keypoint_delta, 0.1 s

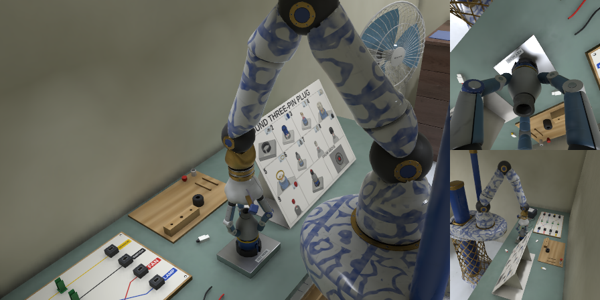R -3 694 800, 2 100 0, -95 2 30, 49, tips 0 -33 146, 29 16 146, -28 16 146. Base. Camera 795, -4 51 86, 100 8 0

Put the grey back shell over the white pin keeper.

R501501501471501481527500518t500518494i477486490m520487491 B500500500
